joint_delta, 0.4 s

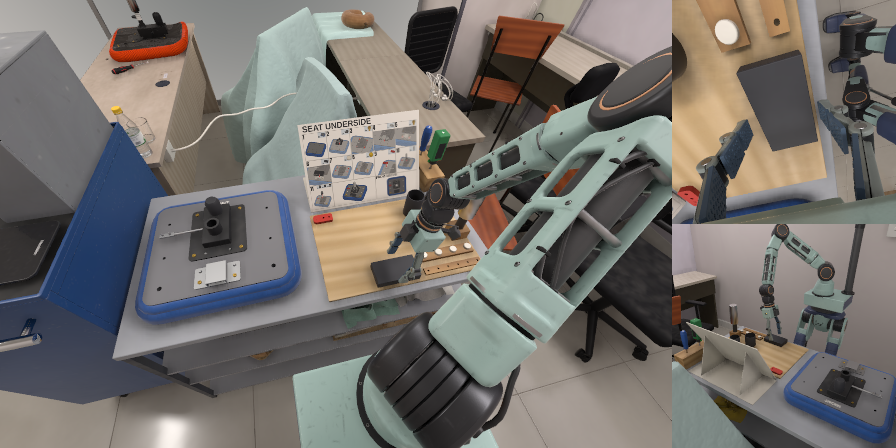R joints 65 50 36 121 -35 28 -95, 363 -157 62, 1 24 -97, -100 1 -1, 88. Torso joints 394. Base. Camera -7 118 775, 61 -14 -78, -23 -97 0

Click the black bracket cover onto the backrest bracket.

R477530468492480470510500 B500500500
